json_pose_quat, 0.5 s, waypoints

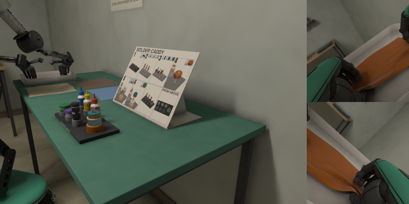R 584 -131 26, 27 24 -93, 57 74 35, 23, tips 15 28 124, 21 65 125, 4 66 125, -13 66 122, -28 68 110. L 438 -13 27, 36 10 -93, -72 -61 -34, 22, tips 15 -28 124, 21 -65 125, 4 -65 125, -13 -66 121, -28 -68 109. Base. Camera -768 -1176 334, 92 25 -30, 26 -97 0
{"right": {"position": [0.584, -0.131, 0.026], "rotation": [0.092, 0.321, 0.929, 0.158], "gripper": 0.023, "thumb": [0.015, 0.028, 0.124], "index": [0.021, 0.065, 0.125], "middle": [0.004, 0.066, 0.125], "ring": [-0.013, 0.066, 0.122], "little": [-0.028, 0.068, 0.110]}, "left": {"position": [0.438, -0.013, 0.027], "rotation": [0.123, -0.886, 0.424, -0.143], "gripper": 0.022, "thumb": [0.015, -0.028, 0.124], "index": [0.021, -0.065, 0.125], "middle": [0.004, -0.065, 0.125], "ring": [-0.013, -0.066, 0.121], "little": [-0.028, -0.068, 0.109]}, "base": [0.000, 0.000, 0.000]}

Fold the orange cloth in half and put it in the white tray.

{"right": {"position": [0.572, -0.146, 0.036], "rotation": [0.058, 0.322, 0.943, 0.065], "gripper": 0.022}, "left": {"position": [0.426, -0.028, 0.037], "rotation": [0.024, -0.901, 0.418, -0.119], "middle": [0.004, -0.066, 0.126], "ring": [-0.013, -0.065, 0.122]}}
